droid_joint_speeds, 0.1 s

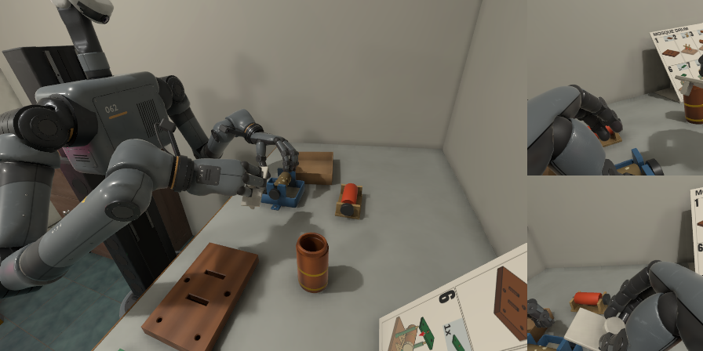R joints 7 38 4 119 -116 60 -140, 530 -123 954, 15 75 -64, 99 -9 12, 16, tips 17 30 123, 25 62 124, 6 64 125, -14 43 57. L joints 4 17 -28 130 8 -56 42, 538 31 897, 32 -54 -78, -91 6 -42, 50, tips 17 -13 124, 27 -80 125, 6 -80 124, -16 -80 121. Torso joints 555. Base. Camera 733 -526 1204, -34 81 -48, 94 33 -11

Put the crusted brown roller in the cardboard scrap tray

[0.00, 0.00, 0.00, 0.00, 0.00, 0.00, 0.00, 0.98, 0.000, 0.000, 0.000, 0.000, 0.000, 0.000, 0.000, 0.000, 0.000, 0.000, 0.000, 0.000, -0.05, 0.00, -0.02, -0.07, -0.01, 0.07, -0.02, 0.48, 0.000, 0.000, 0.000, 0.000, 0.000, 0.000, 0.000, 0.000, 0.000, 0.000, 0.000, 0.000, 0.000, 0.000, 0.000, 0.00]
